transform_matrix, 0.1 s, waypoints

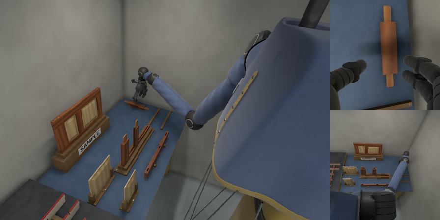R 770 -655 108, 17 -16 -97, -20 -97 12, 67, tips 0 -46 176, 15 44 178, -15 44 178. Base. Camera 246 601 972, 19 -80 -58, -95 -30 11
matrix: 0.965 -0.196 0.174 0.770 -0.169 -0.973 -0.160 -0.655 0.201 0.125 -0.972 0.108; gripper: 0.067; thumb: 0.000 -0.046 0.176; index: 0.015 0.044 0.178; middle: -0.015 0.044 0.178
base: 0.000 0.000 0.000

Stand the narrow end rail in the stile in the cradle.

matrix: 0.993 -0.112 0.025 0.805 -0.111 -0.993 -0.031 -0.686 0.028 0.028 -0.999 0.093
